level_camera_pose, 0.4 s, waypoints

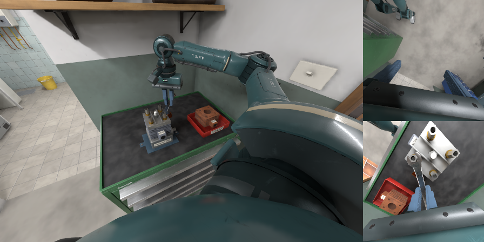R -54 289 445, 0 100 0, -98 0 20, 12. L -520 186 -157, 0 100 0, -70 0 -72, 110. Base. Head -46 42. Camera 460, 0 67 74, 100 0 0
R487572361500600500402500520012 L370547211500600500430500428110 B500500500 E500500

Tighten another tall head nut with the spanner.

R496572357501600499423502563000 L370546211
